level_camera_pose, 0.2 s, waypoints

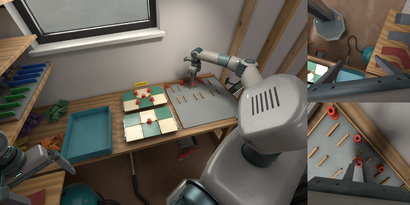R 285 753 984, 0 100 0, 63 0 78, 26. L -371 501 138, 0 100 0, -76 0 -65, 128. Base. Camera 817, -4 70 71, 100 6 0
R571688496500600500563500578026 L407625285500600500424500435128 B500500500

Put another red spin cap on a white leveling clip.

R568674492500600499558501581000
